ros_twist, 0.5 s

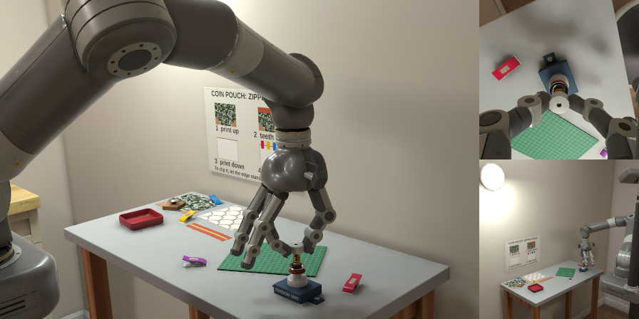R 538 -204 96, 0 0 -100, -91 42 1, 19, tips 0 -22 176, 30 99 175, 0 20 177, -30 99 175. Base. Camera -153 -856 476, 64 73 -23, 74 -67 -6

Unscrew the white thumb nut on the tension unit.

twist: {linear: {x: -0.002, y: 0.001, z: 0.001}, angular: {x: 0.00, y: 0.01, z: -0.40}}
gripper: {position: 0.031}
thumb: {thumb_x: 0.000, thumb_y: -0.032, thumb_z: 0.005}
index: {index_x: 0.000, index_y: 0.018, index_z: -0.012}
middle: {middle_x: 0.000, middle_y: 0.033, middle_z: 0.009}
ring: {ring_x: 0.000, ring_y: 0.018, ring_z: -0.012}
cmd_vel: {linear: {x: 0.000, y: 0.000}, angular: {z: 0.000}}
